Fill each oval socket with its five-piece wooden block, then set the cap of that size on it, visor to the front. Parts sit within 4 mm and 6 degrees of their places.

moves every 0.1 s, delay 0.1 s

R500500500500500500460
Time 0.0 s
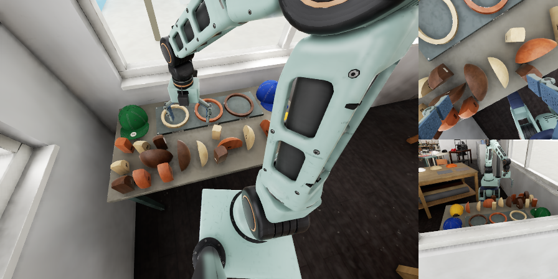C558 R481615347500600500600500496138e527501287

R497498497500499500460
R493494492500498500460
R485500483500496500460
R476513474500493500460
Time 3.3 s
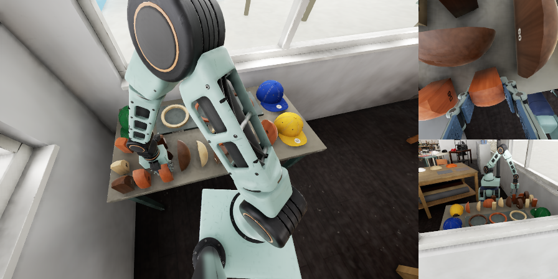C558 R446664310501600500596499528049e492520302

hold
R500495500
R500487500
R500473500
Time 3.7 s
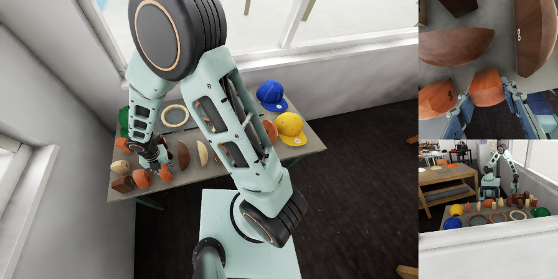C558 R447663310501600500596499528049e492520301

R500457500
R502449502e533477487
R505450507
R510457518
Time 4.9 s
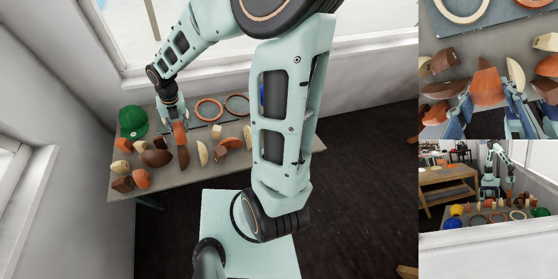C558 R468630348500600499596500527049e521508300

R530513553501501500500
R530514553
R529514552501501500500
R529514553
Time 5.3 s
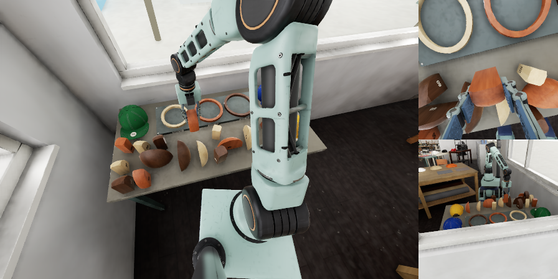C558 R481636371500600499597500526049e524515313

R529515553501501500500e512527531
R529515553501501500500e513530531
R529514553501501500500
R527515549
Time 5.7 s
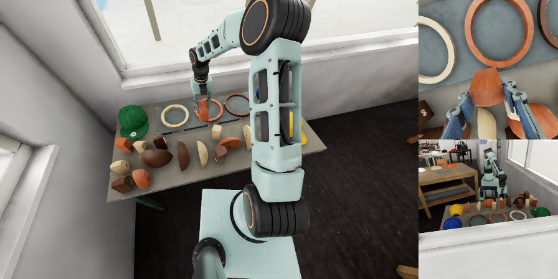C558 R494642394500600499597500525049e529527326

R523517542
R517519530
R509521517
R504517507
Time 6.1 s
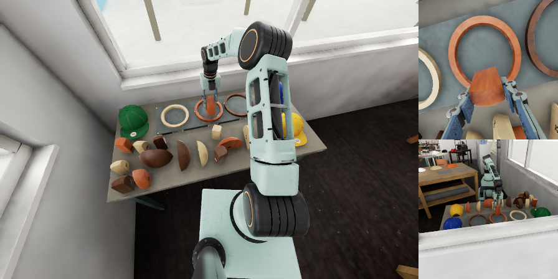C558 R503650410500600499597500524049e532541337

R500507502
hold
hold
R500499500500501500500
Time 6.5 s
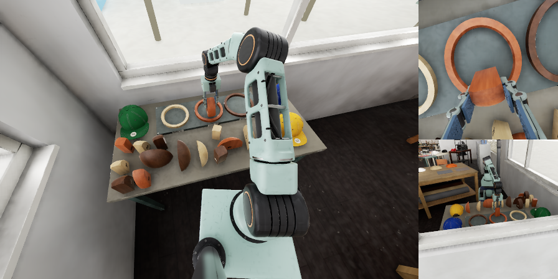C558 R503653411500600500597500524049e532544339

hold
hold
R500501499
R499503499
R499505499
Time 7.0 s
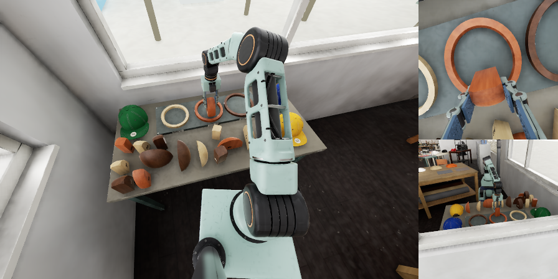C558 R503654411500600500597500523049e532544338

R499506499
R500505499
R500505499
R500505499
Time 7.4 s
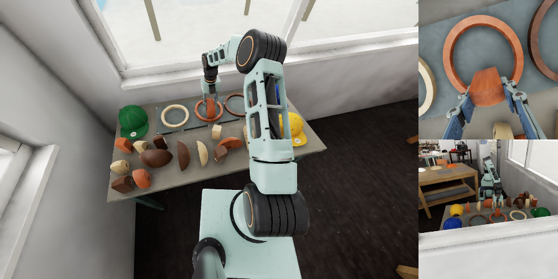C558 R503656411500600500597500523049e532545339

R500505500
R500505500
R500505499
R500505498
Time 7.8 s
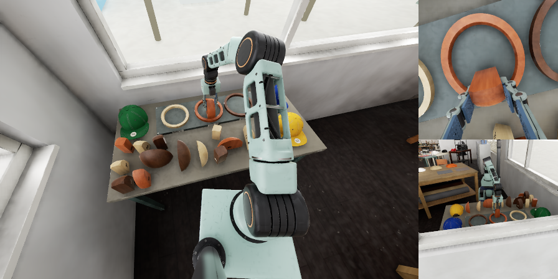C558 R503658411500600500597500523049e532546339

R500504499
hold
hold
R500500500
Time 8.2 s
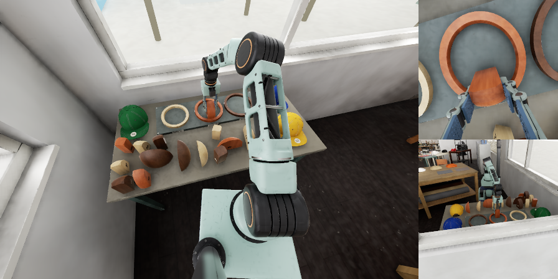C558 R503660411500600500597500523049e532547340

hold
hold
hold
R500500500500500500513
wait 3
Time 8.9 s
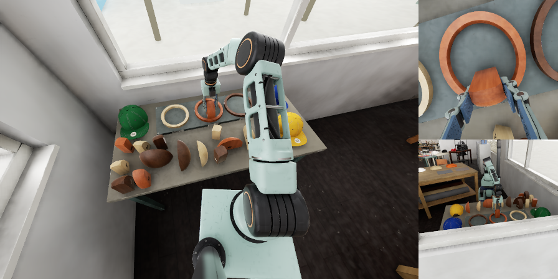C558 R503660410500600500597500523057e532547340

R500499500
R500489500
R500477500
R499462499499499500500
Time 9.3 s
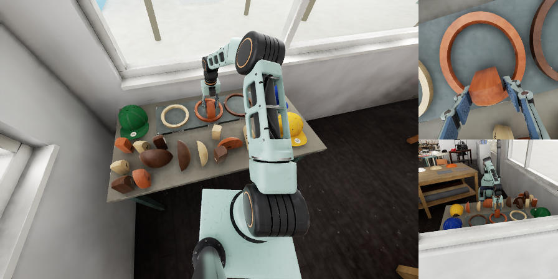C558 R503658410500600500597500523062e532546339

R497455498499497500500
R491461494500492500500
R482475487500484500500
R468489477500473500500
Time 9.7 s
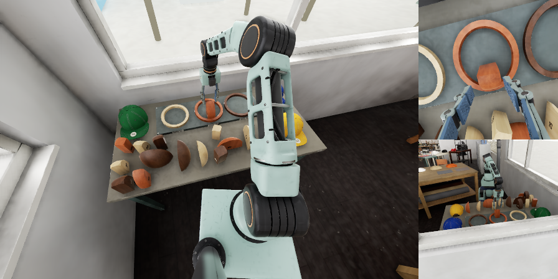C558 R501641409500600500596500529062e532537335

R458498469500463500500
R450500463499457500500
R449501462499455500500
R449502462500454500500
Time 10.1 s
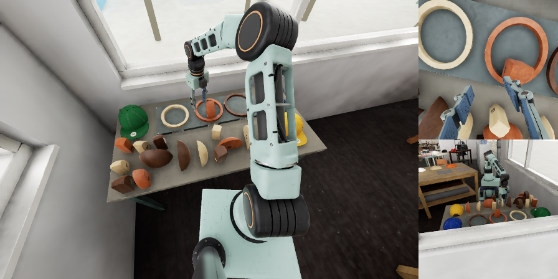C558 R484639397500600500569500572062e528532330

R448502460500454500500e488500498
R449501461499455500500e487503500
R450502462499455501500
R448502462499454501500
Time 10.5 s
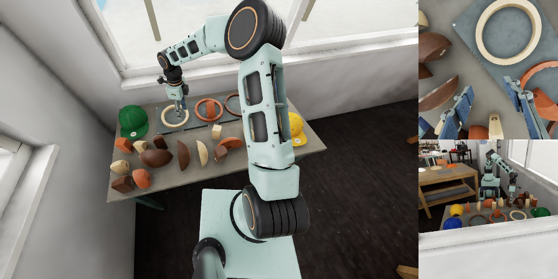C558 R462639380501600500507500600062e522531329

R448501461500455501500
R448501461500455501500
R450502462500455500500
R449501462500454500500
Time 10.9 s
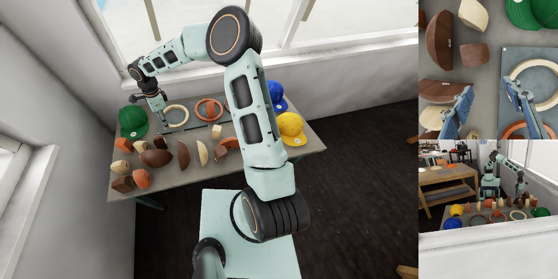C558 R440640364500600499442501582062e512535329

R449501462500455501500
R450502462500456501500e469522499
R453504465500458501500e468523497
R465508474500468501500e473518496
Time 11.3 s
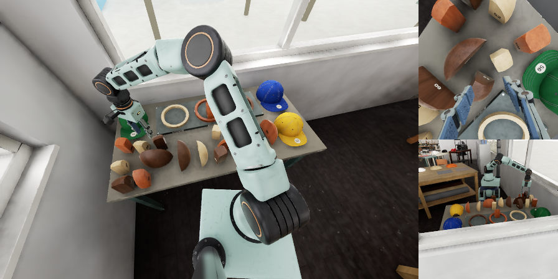C558 R418640347501600499404501527062e498542329

R477511483500480501500e482514497
R489508492500490501500
hold
R501500500
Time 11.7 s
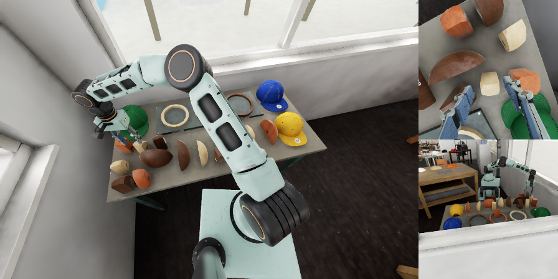C558 R407644339501600499400500492062e490549327

hold
hold
B503500509
B510500525
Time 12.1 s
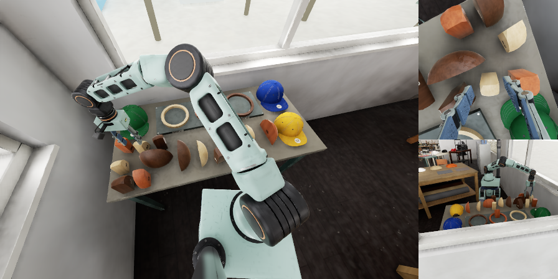C558 R407644339500600499400500492062e490549327

B517500542
B522501555
B524501561
B523501560
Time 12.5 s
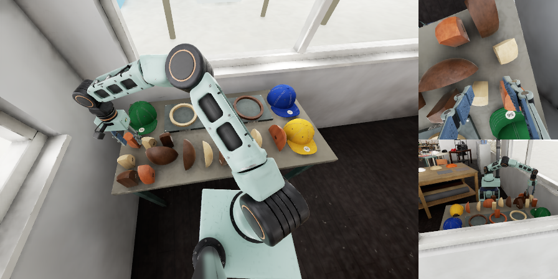C558 R407644339500600499400500492062e490549327

B520500552
B514500537
R500500500 B507500518
hold
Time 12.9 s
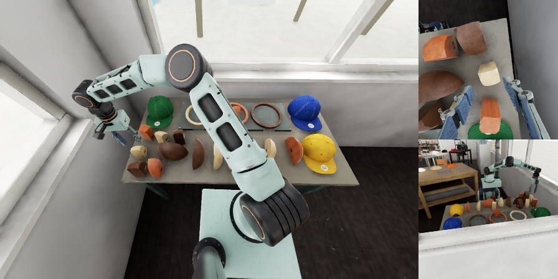C558 R407644339500600499400500492062e490549327

hold
hold
hold
R501514501
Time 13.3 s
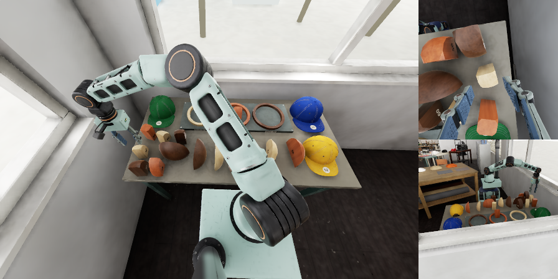C558 R407644339500600499400500492062e490549327

R501529501
R501542500501499499500
R500544500
R500536500500500500500
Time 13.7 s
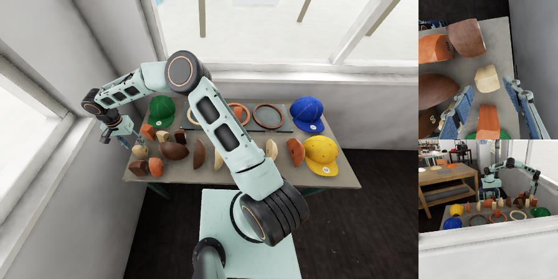C558 R407655339501600500400501492062e488553328

R500522501
R500510500
hold
hold
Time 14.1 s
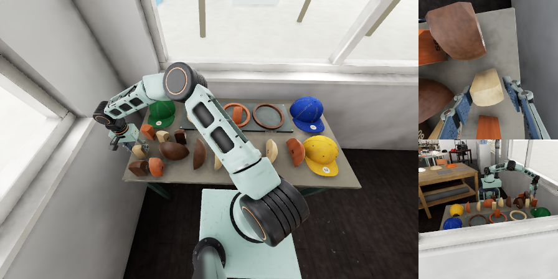C558 R407666339501600500400501492062e486559329

hold
R500500500500500500469
hold
hold
hold
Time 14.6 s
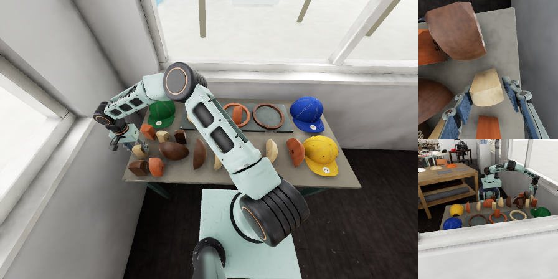C558 R407666339501600500400501492054e486559329

hold
hold
R500498500
R500491500
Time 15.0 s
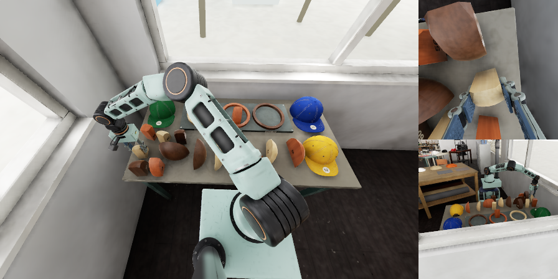C558 R407666339501600500400501492045e486559329

R500482501
R502467502500503500500
R506455504500507500500e514476498
R513448510500515500500e520471498
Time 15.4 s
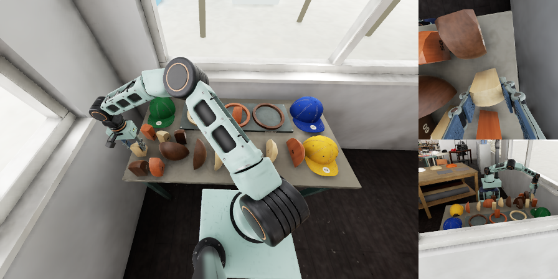C558 R408658339501600500400501494045e488555328

R520450516500523500500e523469497
R524458519499527500500
R526468521499530500500
R531482525500537499500
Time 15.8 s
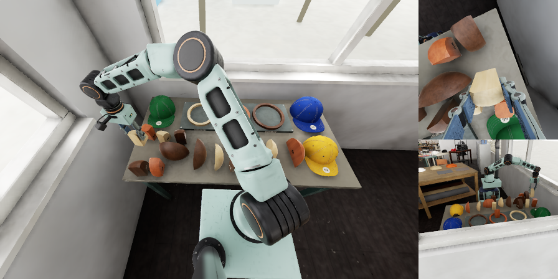C558 R415637345500600500403500524045e497542327

R536492529500542499500
R539497532500546500500
R541498532500547500500
R541498532500547500500
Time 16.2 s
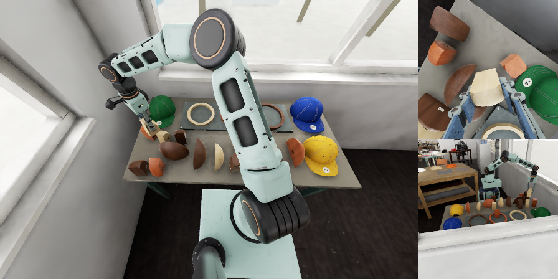C558 R430632357500600500434500575045e507533326

R540499532500547500500e519491500
R540501532500547500500
R541504533500548499500
R541509532500548500500
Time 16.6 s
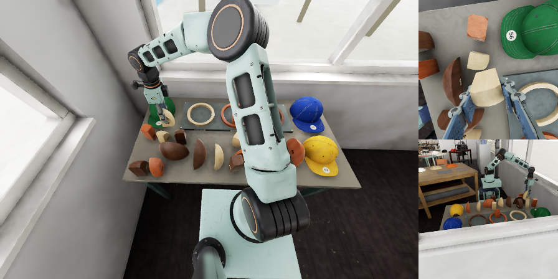C558 R448632371500600500499500600045e515529326

R540514532500547500500
R541517532500547500500
R541519533501547500500
R541520533501548500500
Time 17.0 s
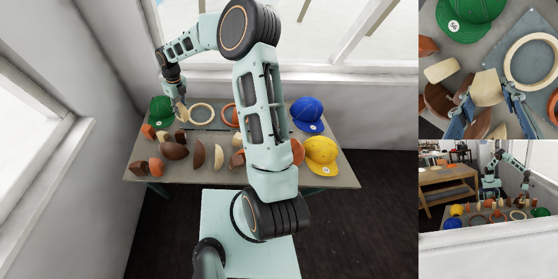C558 R465638385500600500565501576045e519530327

R540520531501546500500
R535521527501540500500
R529522522500533500500e505517513
R518522515500522500500
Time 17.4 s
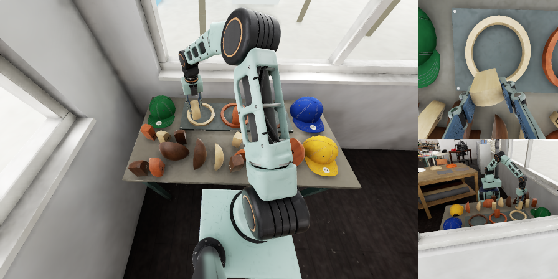C558 R482647398500600501598500519045e521535331

R509521508501511499500
R503512502501504499500
R500503500
R500499500
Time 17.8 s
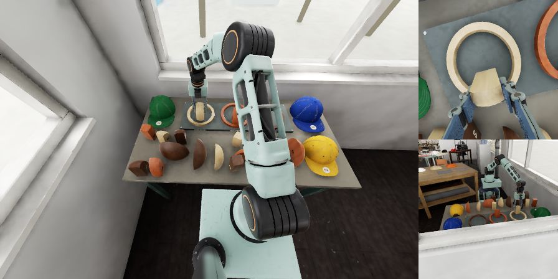C558 R488655402500600501600500497045e522540335

hold
hold
R499502499499500501500
R499504498
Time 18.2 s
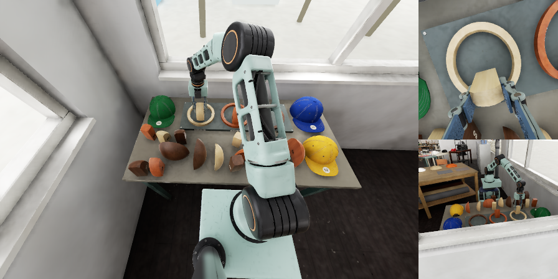C558 R487655402500600501600500497045e522540335

R499505497
R499504498
R499505499
R500506499
